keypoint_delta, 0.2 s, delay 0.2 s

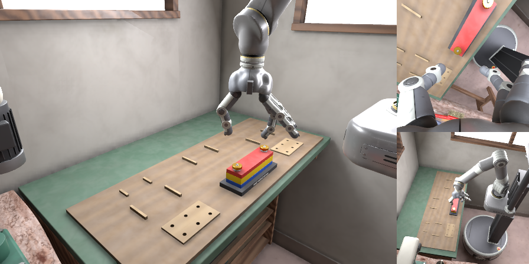R 136 299 697, 0 100 0, 98 0 -20, 79, tips 0 -52 175, 30 125 157, 0 50 178, -30 124 157. Base. Camera 516, 0 40 92, 100 0 0

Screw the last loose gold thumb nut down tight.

done
